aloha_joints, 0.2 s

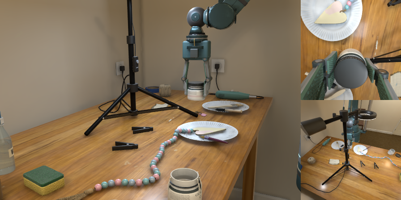R joints -10 8 138 1 90 -87, 561 99 137, -1 2 -100, 99 12 -1, 72. Torso joints 73. Camera 168 1242 376, 46 -86 -23, -88 -47 -2
[-0.172, 0.132, 2.415, 0.022, 1.575, -1.520, 0.44, 0.073]

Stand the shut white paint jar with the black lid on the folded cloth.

[-0.107, 0.173, 2.404, -0.008, 1.571, -1.592, 0.36, 0.073]
